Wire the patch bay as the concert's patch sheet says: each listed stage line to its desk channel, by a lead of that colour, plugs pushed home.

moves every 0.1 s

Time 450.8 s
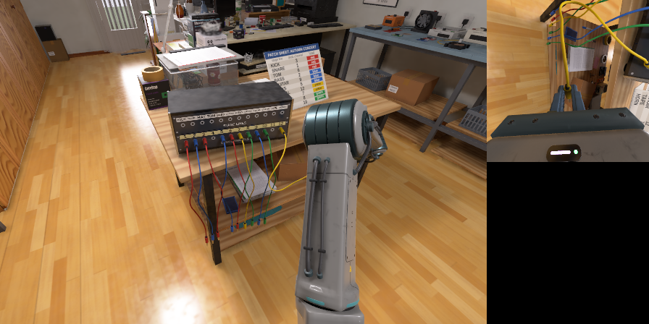C539 R571646421465581547453441566013e536552338 E489539

R491430503507481486500e487474475
R486431506508482487500e487477476
R483432508509484488500e488479476
R478433510510486488500e487482477
R475435511510487488500
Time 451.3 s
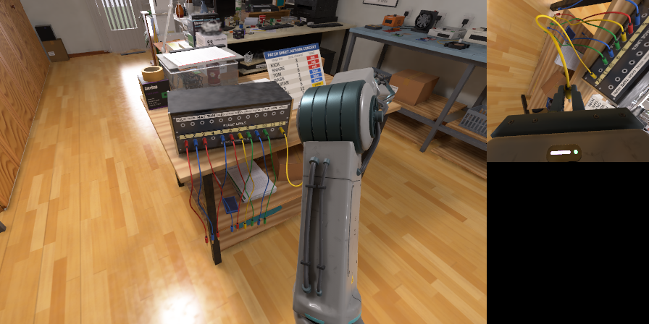C539 R564610424470582548422449537013e529540325 E489539

R466443512510486487500
R457454512509485485500
R445478509507484483500
R438501507505484483500
R438522508504484483500
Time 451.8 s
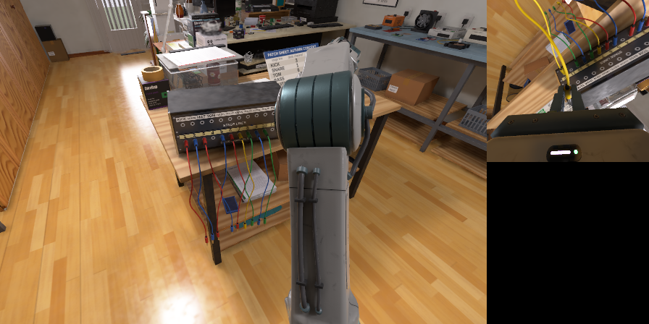C539 R539588430479582553404473504013e519534316 E489539

R443534512502484484500
R452542517501484485500e474514516
R463543521500485486500e477519523
R477533518500489490500e485517521
R488521513501493494500
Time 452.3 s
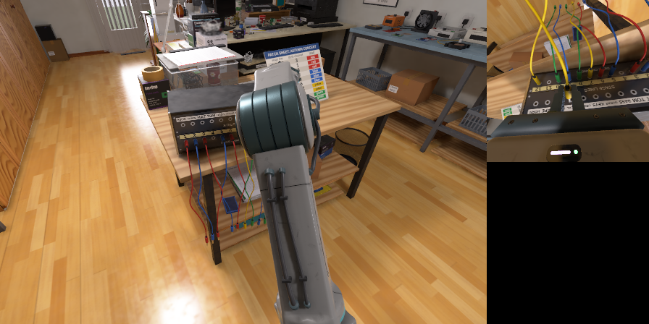C539 R516608438487586550403498477013e508541324 E489539

R496510506
hold
hold
hold
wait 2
R500500502
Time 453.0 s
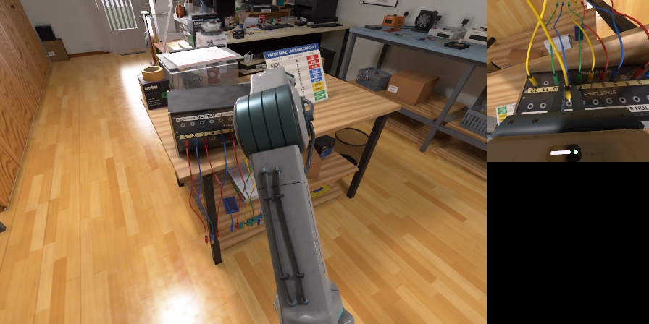C539 R515611440487585550403501475013e507542325 E489539

R499500505
R499500506501500500500
R499500506
R499501506501500501500
R499501507501500501500
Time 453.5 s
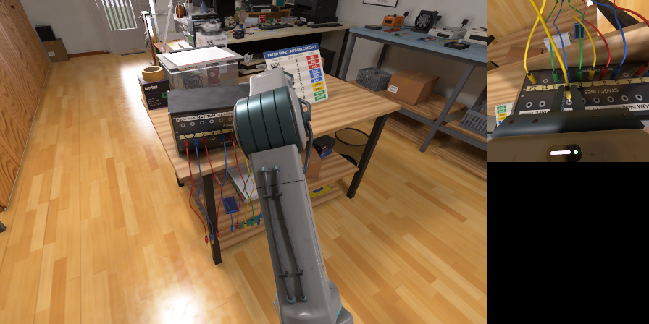C539 R515611443487585551403500475013e507544327 E489539

R500500506
R499499505501500500500
R499500505
R499500506
R499500507
